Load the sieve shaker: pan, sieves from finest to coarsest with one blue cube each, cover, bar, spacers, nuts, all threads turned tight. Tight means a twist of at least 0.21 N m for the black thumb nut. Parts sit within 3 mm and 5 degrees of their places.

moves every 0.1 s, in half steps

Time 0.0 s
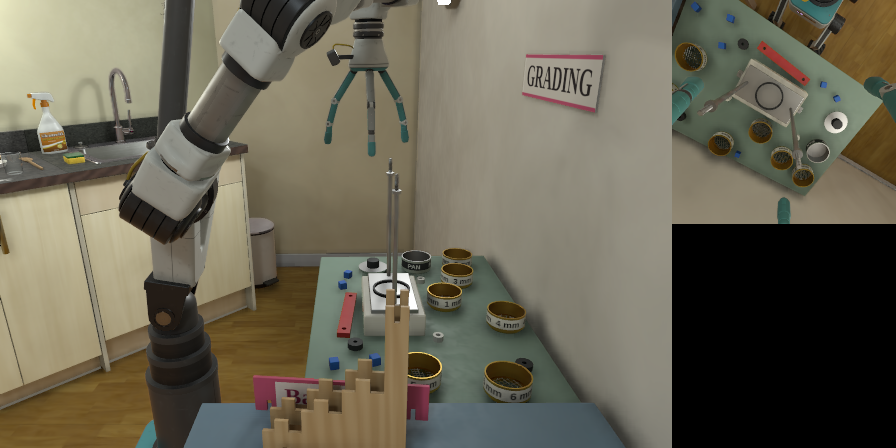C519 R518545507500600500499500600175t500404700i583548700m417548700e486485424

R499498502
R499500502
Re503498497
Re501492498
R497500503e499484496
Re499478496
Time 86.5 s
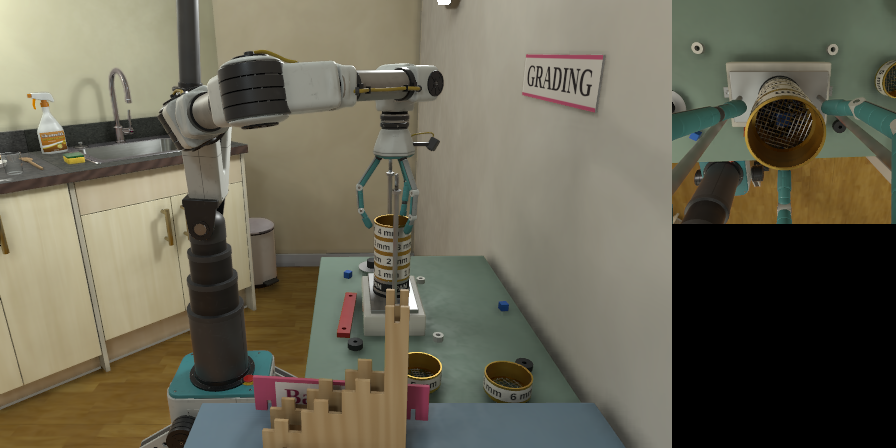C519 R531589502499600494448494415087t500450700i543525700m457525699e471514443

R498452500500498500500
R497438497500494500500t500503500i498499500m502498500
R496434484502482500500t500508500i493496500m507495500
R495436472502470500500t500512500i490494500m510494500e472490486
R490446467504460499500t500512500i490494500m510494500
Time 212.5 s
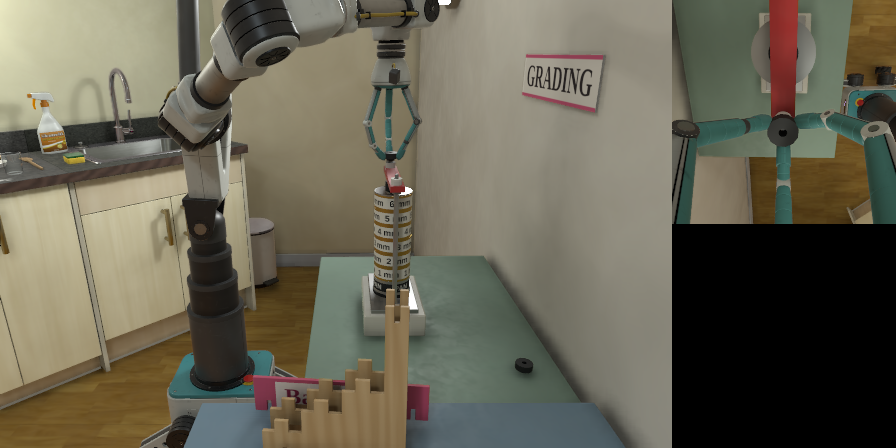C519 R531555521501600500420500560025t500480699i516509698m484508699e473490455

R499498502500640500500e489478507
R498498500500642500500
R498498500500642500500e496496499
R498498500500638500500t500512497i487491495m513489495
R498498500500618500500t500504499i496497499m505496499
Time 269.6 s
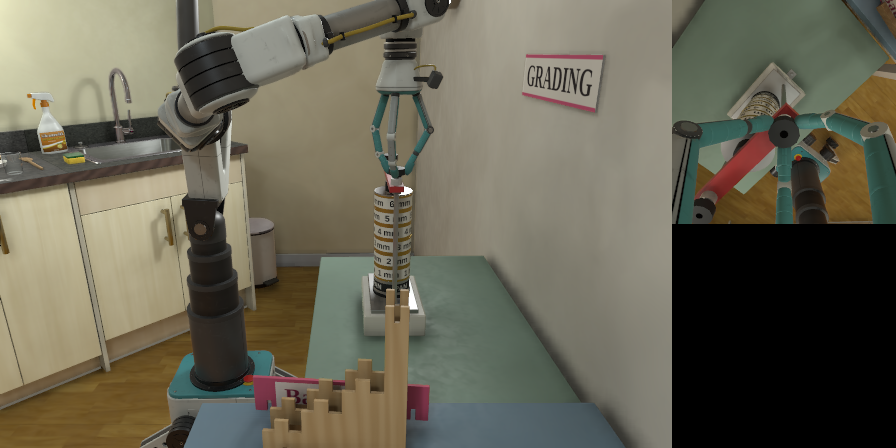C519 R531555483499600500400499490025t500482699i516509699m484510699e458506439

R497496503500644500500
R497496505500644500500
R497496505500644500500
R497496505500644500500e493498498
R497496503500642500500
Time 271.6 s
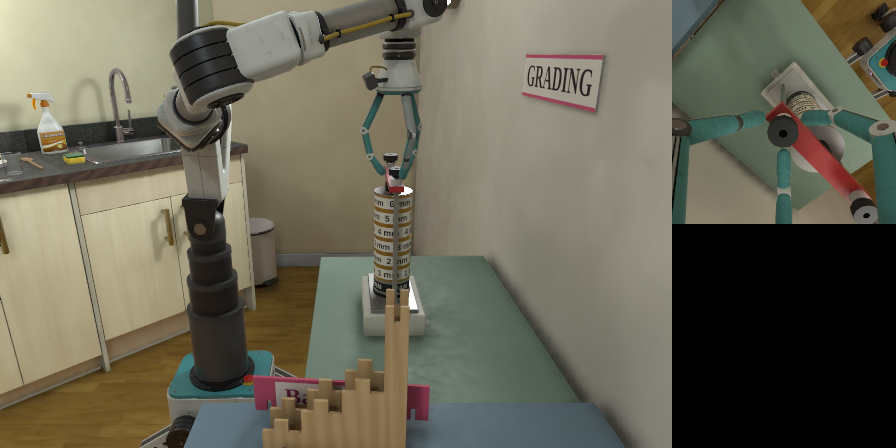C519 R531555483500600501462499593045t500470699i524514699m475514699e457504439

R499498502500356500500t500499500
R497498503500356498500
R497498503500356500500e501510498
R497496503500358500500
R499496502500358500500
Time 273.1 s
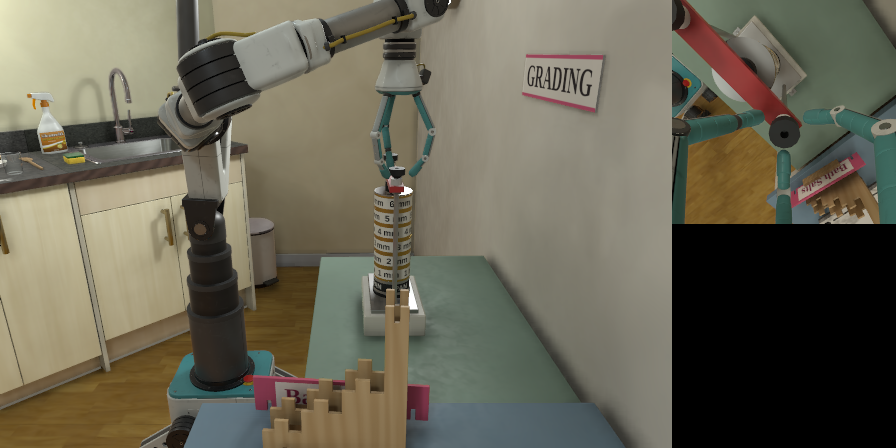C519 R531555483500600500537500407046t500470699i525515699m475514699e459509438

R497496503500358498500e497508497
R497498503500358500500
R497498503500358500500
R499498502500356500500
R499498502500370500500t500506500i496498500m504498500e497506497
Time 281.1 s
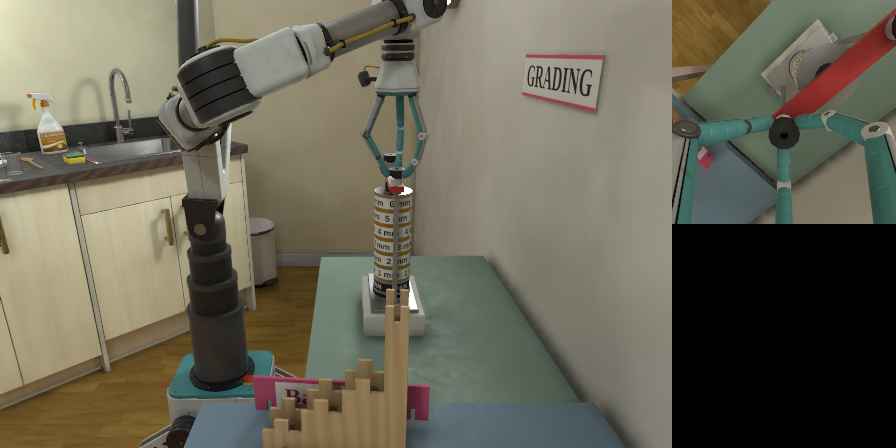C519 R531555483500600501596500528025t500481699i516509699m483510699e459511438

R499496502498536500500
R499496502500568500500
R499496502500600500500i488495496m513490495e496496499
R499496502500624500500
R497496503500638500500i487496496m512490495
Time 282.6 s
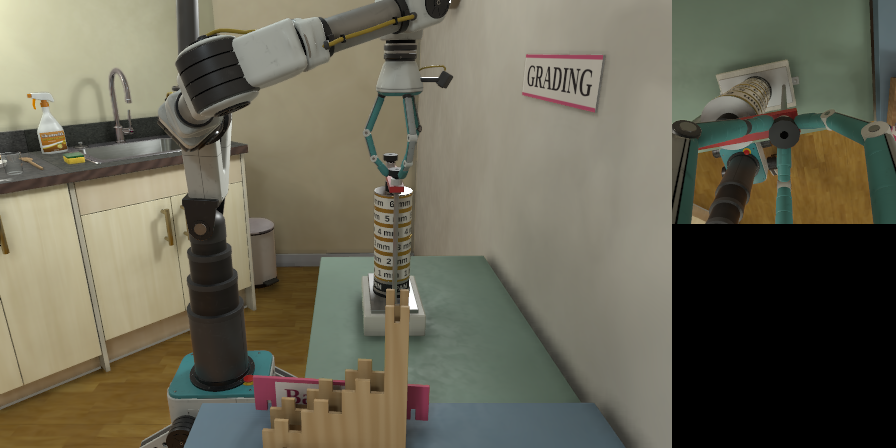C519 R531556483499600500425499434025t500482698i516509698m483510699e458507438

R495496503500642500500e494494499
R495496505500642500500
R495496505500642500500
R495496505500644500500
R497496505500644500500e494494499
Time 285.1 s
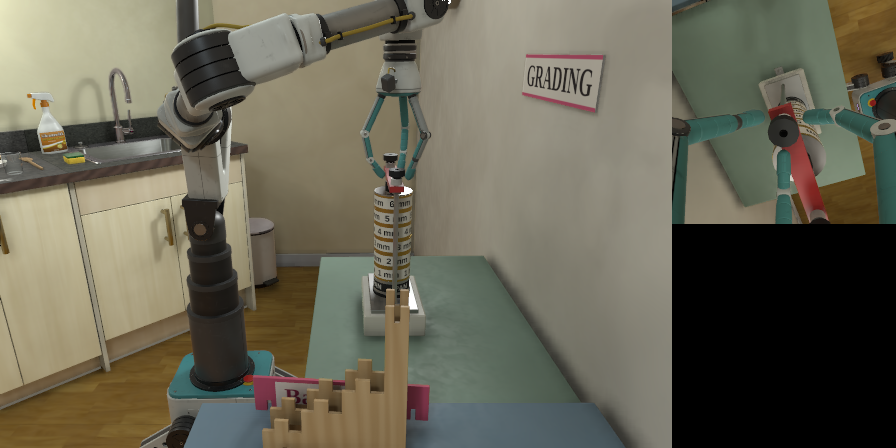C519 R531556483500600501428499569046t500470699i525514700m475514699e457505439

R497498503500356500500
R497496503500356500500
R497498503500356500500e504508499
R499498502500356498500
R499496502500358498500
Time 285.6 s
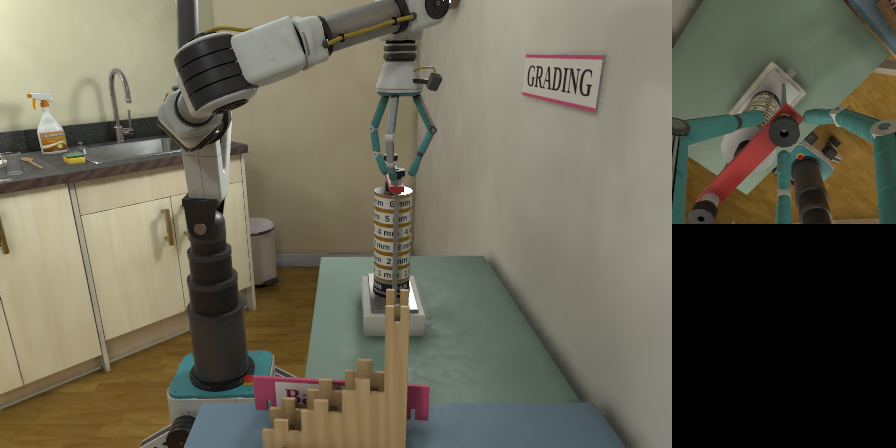C519 R531556483499600500404499472047t500470699i525514700m474515699e458507438

R497496503500358498500
R497498503500358500500e500506498
R499498502500356500500
R497498503500356500500
R499496502500356500500
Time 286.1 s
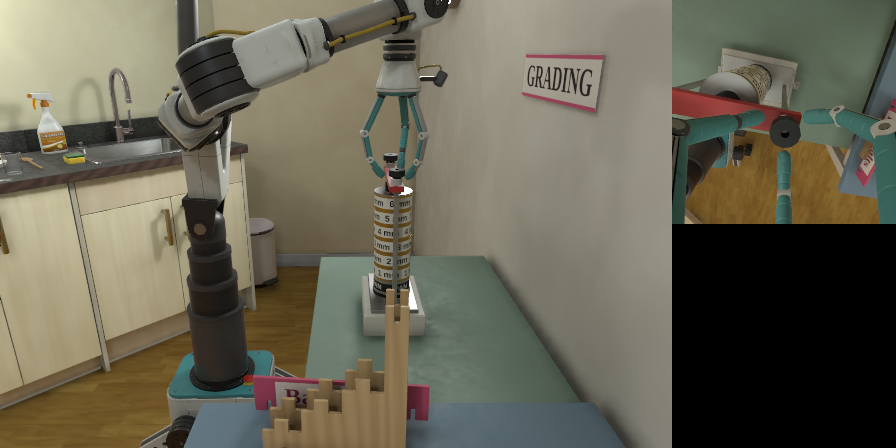C519 R531556483500600500476500403047t500470699i525514700m474515699e459508438

R497498503500358500500e499512496
R498496500500358498500
R497496503500358498500
R497496503500356500500e497506497
R497498503498356500500
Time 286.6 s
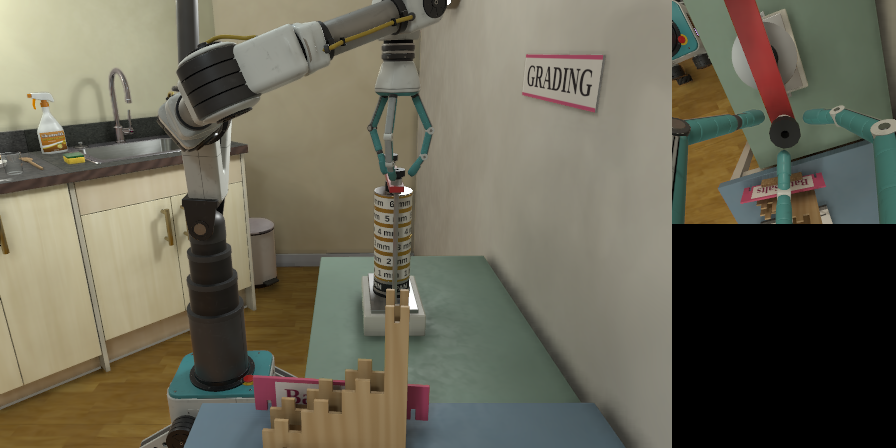C519 R531556483500600500572500430047t500470699i525514700m474515699e459510438

R499498502500356500500
R499498502500358500500
R498498500500370500500t500505500i495497500m504497500e497508497
R499498502500392500500t500511500i490495500m509495500
R497496503500424500500t500512500i489494500m510494500
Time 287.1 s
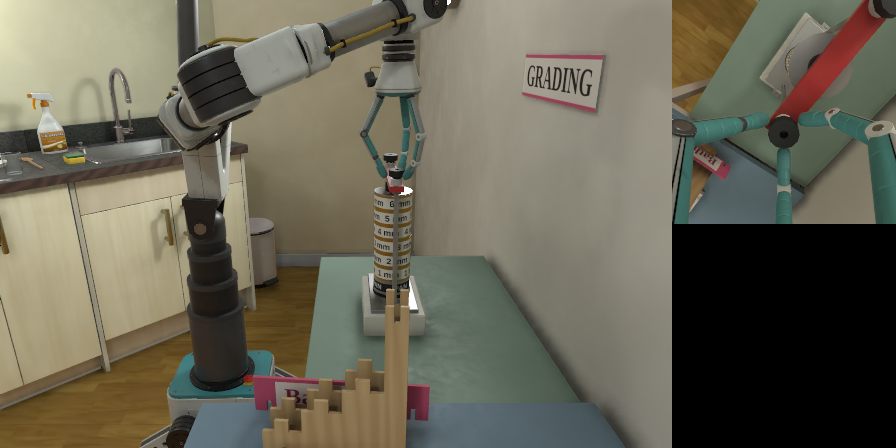C519 R531556483500600500599500516031t500478699i519511700m480511699e459511438

R497496503500458500500t500510500i495497500m510495500
Rt500504498i495496498m505497498
Rt500508496i489492495m512494495
Rt500514494i482488492m518490492
hold
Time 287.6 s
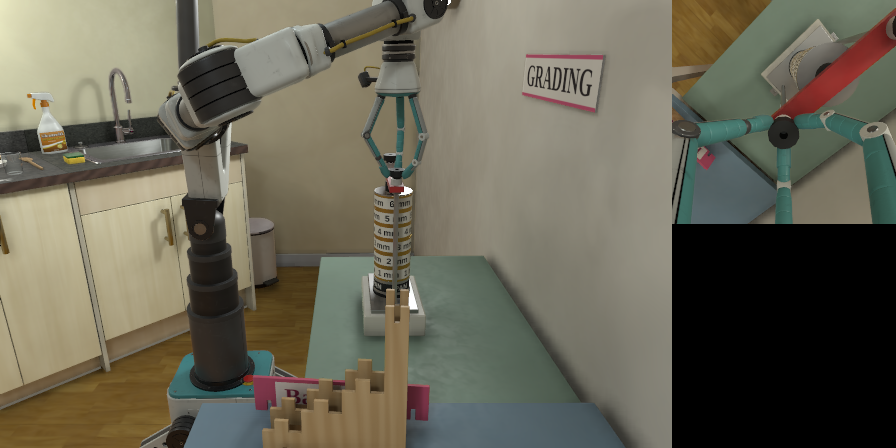C519 R531556483500600500596500528025t500481698i516509699m483510699e459511438

Ri482490493
Rm518490493
Rt500514496i481490493
R499494502m519489493
Ri480490492
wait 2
R499494502500522498500t500519494i475487490m524486490
R499494502500546500500t500520493i474486489m525485489
R497494503500580500500
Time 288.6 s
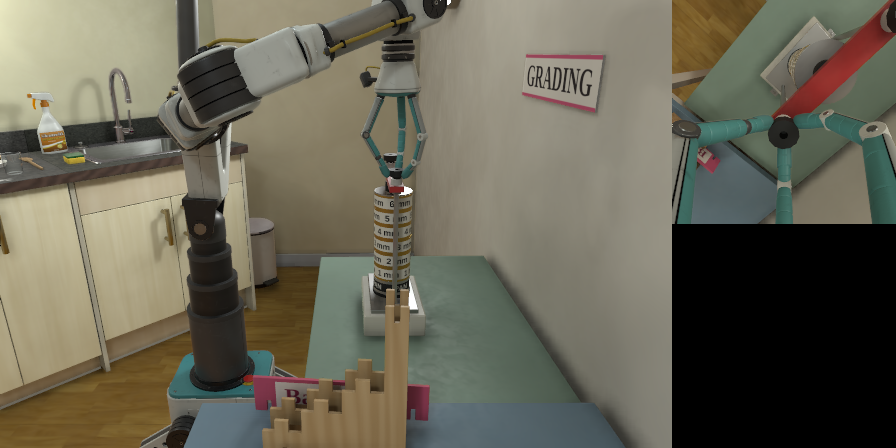C519 R531556483501600500598499518024t500482698i516508699m484510699e459511438

R499494502500606500500i473487489m525484489e496496499
R497494503500624500500
R497494503500630500500
R497496503500632500500e496492501
R497494503500632500500i472488489
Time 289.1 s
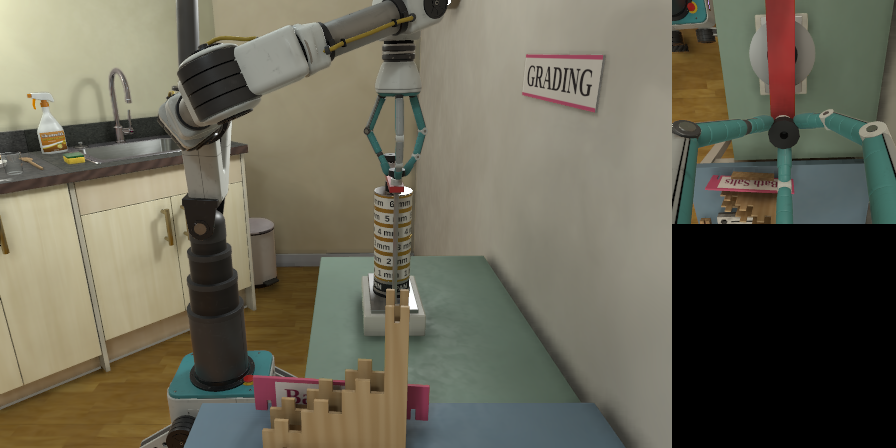C519 R531556483500600500578500438024t500482698i516508699m484510699e459510438

R497494503500632500500
R496494501500632500500
R496494501500634500500i472488488m524483488
R496494501500634500500e496492501
R497494503500634500500
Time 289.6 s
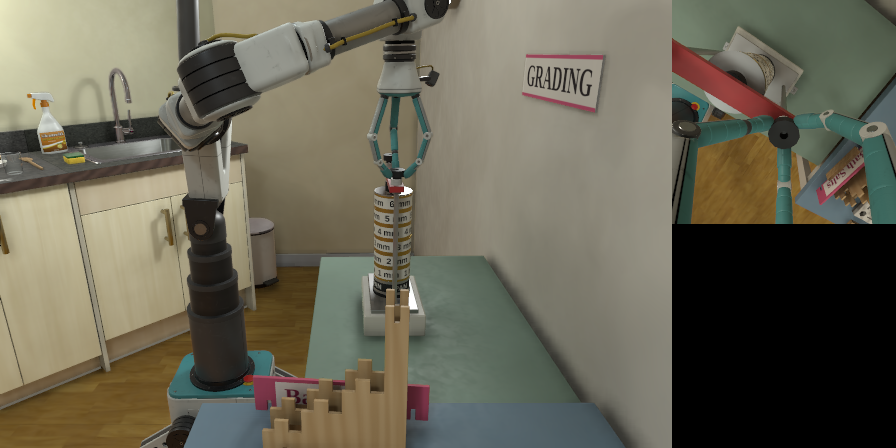C519 R531556483500600500493500400024t500482698i516508699m484510699e459509438

R495494503500632500500
R495496503500632500500
R495494503500632500500e496496499
R495494503500632500500
R495494503500632500500
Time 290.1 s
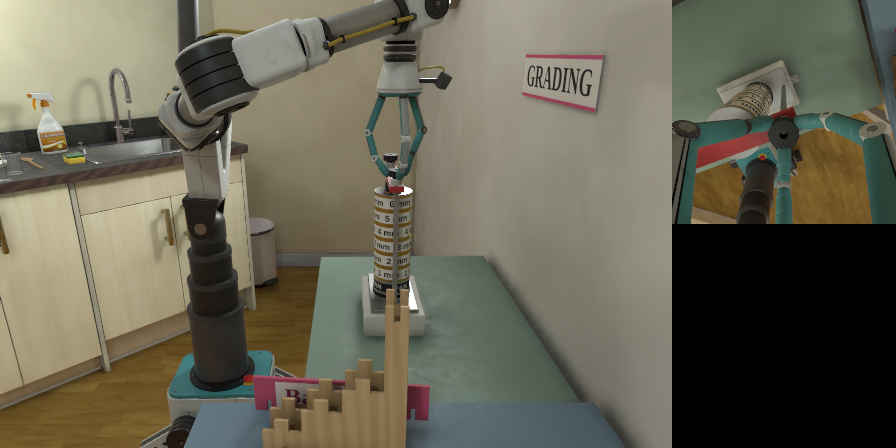C519 R531556483499600500414499449024t500482698i516508699m484510699e458507438

R495494505500632500500
R497494505500632500500e494494499
R497494505500632500500i472489489m524483489
R497494505500632500500
R497496505500632500500
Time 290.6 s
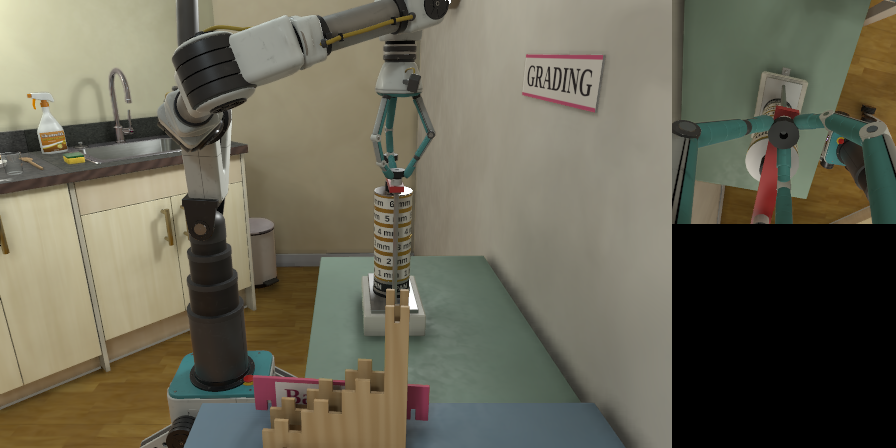C519 R531556483499600500409499542024t500482698i516509699m483509699e457506438

R497494505500632500500e494494499
R497494505500628500500
R497494505500620500500
R497496505500610500500
R497496505500602500500t500519494i471491489m524482489e493498498
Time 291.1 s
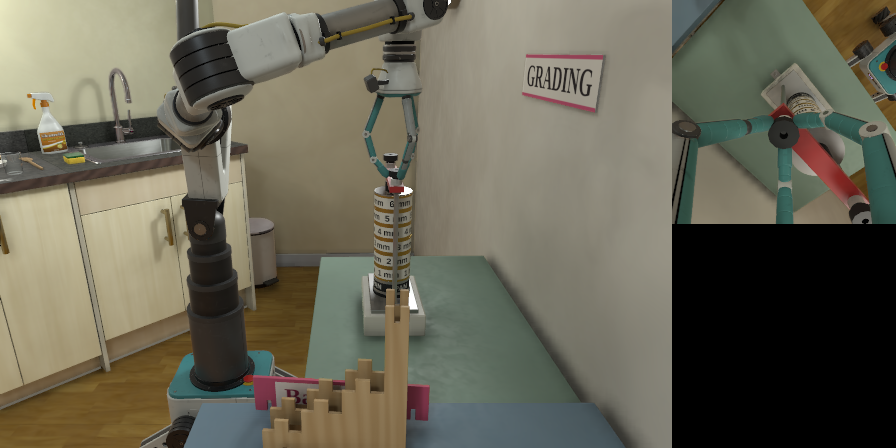C519 R531556483500600501477499597024t500482698i517507699m484511699e457505438

R497494505500594500500
R497494505500584500500i469493488m522480489
R497496503500574500500
R497494503500562500500i467496488m520478489
R497494503500550500500i466497488m519476489
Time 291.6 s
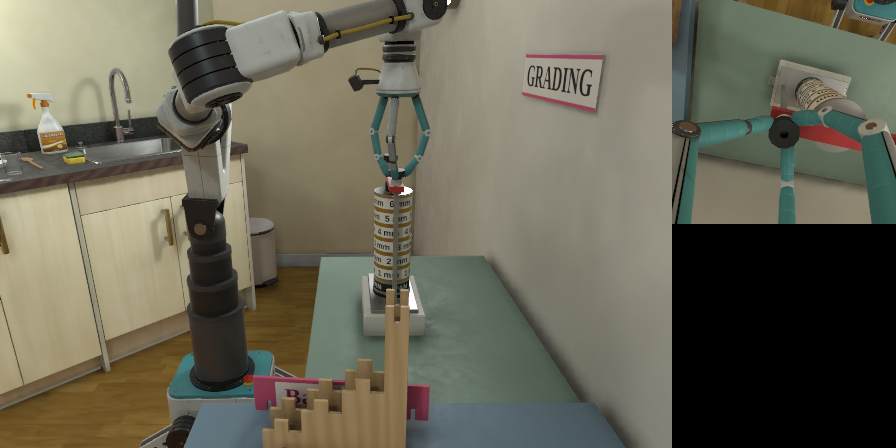C519 R531556483500600501535499594024t500482698i518505699m486513698e456504439

R497494505500540500500i466499488m518475489
hold
R497496505500514498500i465500488m518473489
hold
Rt501519494i464502488m517472488
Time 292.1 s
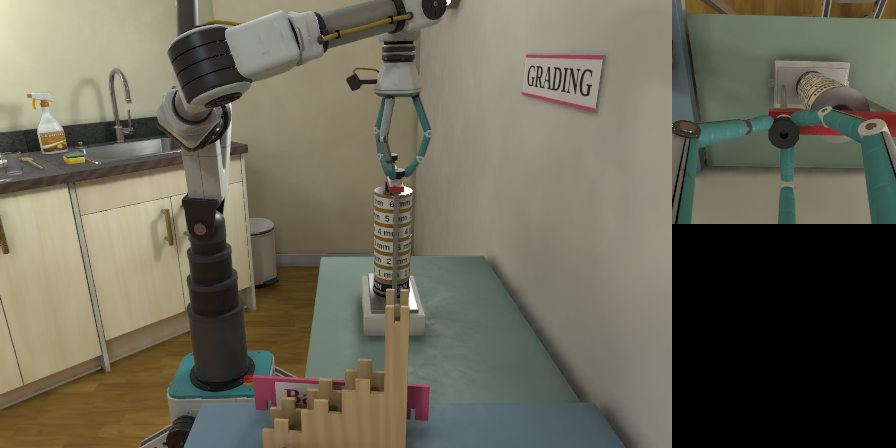C519 R531556483501600501550499586024t500482698i518505699m486512699e456504438

R499494502500502500500
Rt501519494i464503488m517470488
hold
R499496502500510500500e496494501
R499496502500526500500t501518494m516469488e494496499
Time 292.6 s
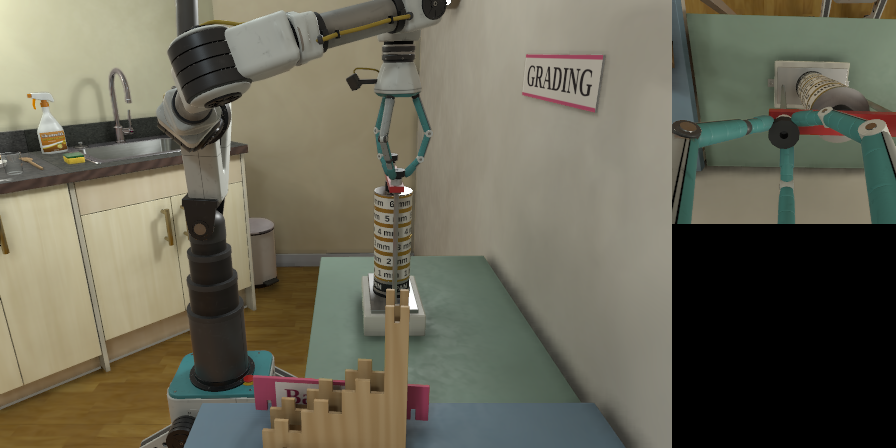C519 R531556483500600501551499586024t500482698i518505699m486512699e456504439

R499494502500532500500
hold
hold
R499496502500506498500
hold
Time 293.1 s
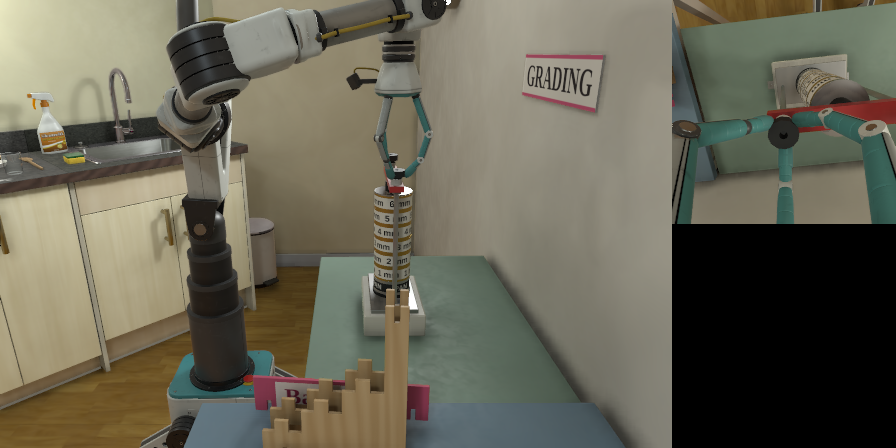C519 R531556483500600501561499579024t500482698i517506699m484511699e456503439

hold
Rt501514496i476495492m517483492
Rt500505499i491500498m505492498
R499494502t500499500i500501500m499500500
Rt500499500i500502500m498500500
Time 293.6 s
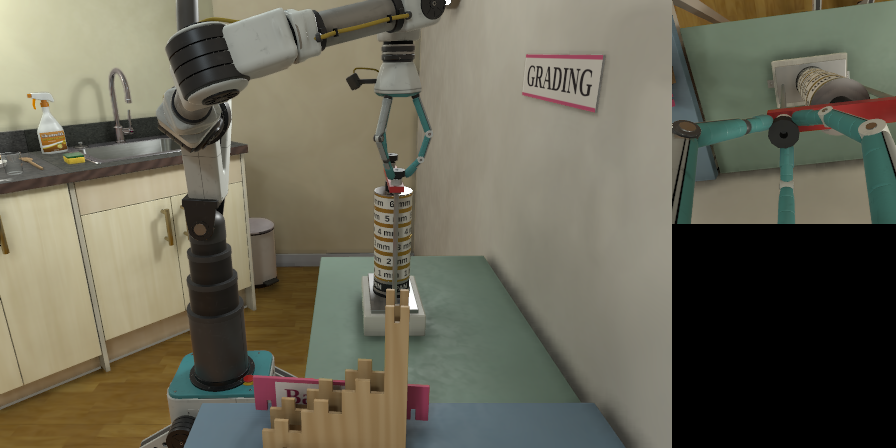C519 R531556483501600501562499579027t500481699i519505699m485513699e455503439

Rt500498500i500502500m497500500
Rt500498500i501502500m497500500
Rt500494500i505505500m495502500
Rt500493500i507508500m493503500
Rt500494500i505507500m494502500
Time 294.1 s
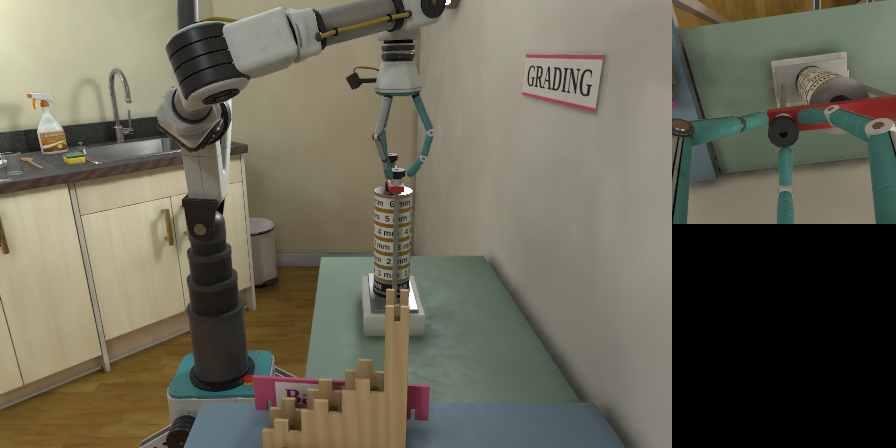C519 R531556483501600501562499578040t500474699i524511699m478515699e455503439

hold
R497496503t500497500i502502500m497501500
R497488503t500497500m497501500
R497476503t500496501i502502500m497501500
R497450503t500494501i505503500m495503500
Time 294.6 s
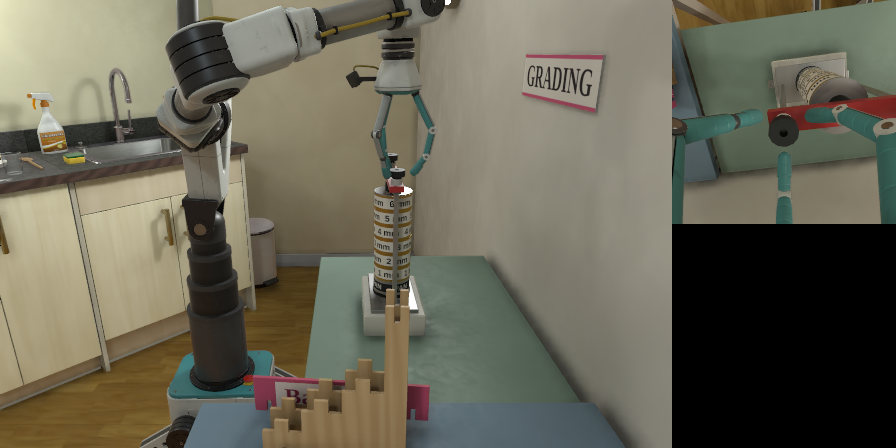C519 R531554483501600501562499578052t500468699i528516699m472516699e455503439

R492428502t500497500i503502500m497501500
R483410504t500493500i506504500m493503500
R474402504t500498500i502501500m498501500
R464404505t500493500i506504500m494504500
R458414504t500498500i502501500m498502500e483474504
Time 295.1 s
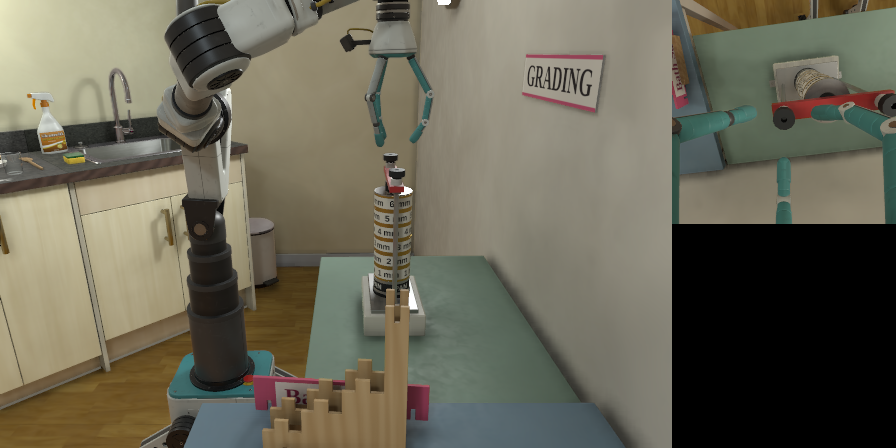C519 R527537483501600501562499578066t500460700i534520699m466520699e455497441

R462434503t500493500i507504500m493504500
R470456503t500490500i509505500m491505500
R482476502t500491500
hold
hold
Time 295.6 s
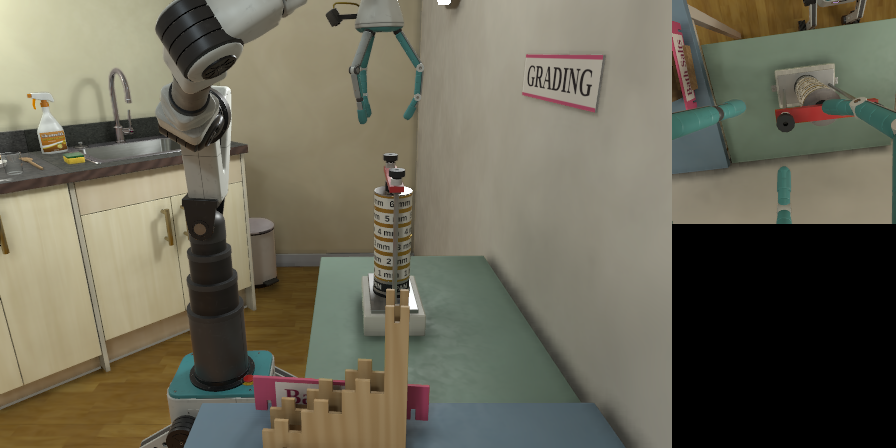C519 R522528483501600501562499578090t500449700i544526699m456526699e453494441

hold
hold
hold
R497500503
hold
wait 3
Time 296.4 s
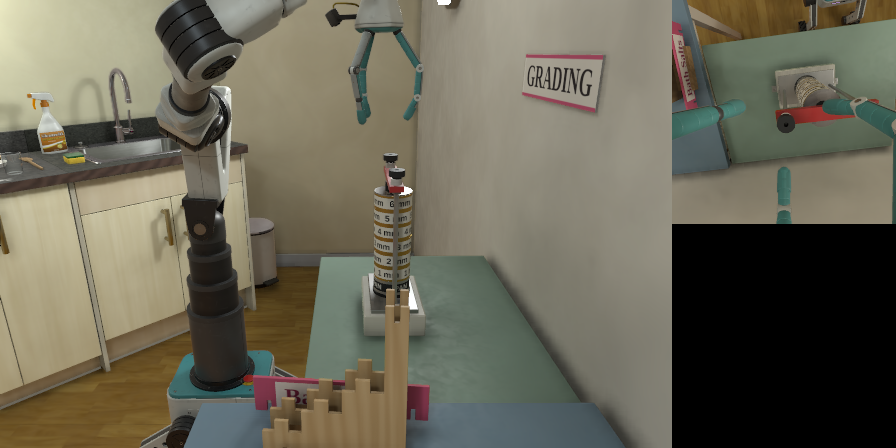C519 R522528483501600501562499578090t500449700i544526699m456526699e453494441

hold
hold
hold
hold
hold
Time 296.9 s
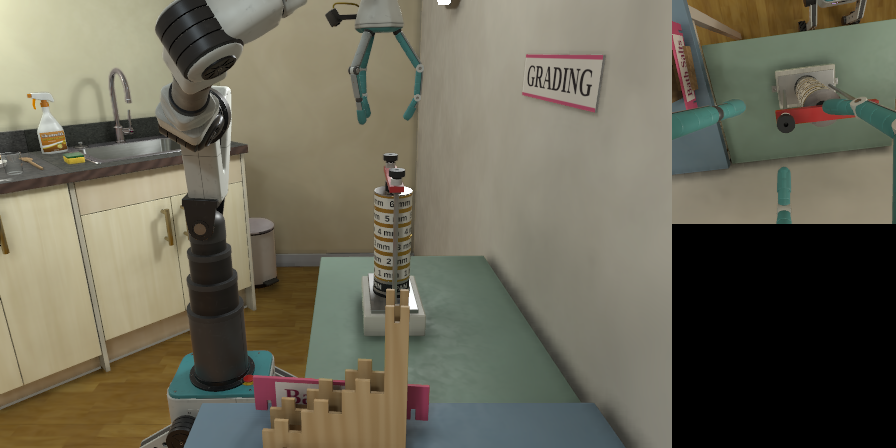C519 R522528483501600501562499578090t500449700i544526699m456526699e453494441

done
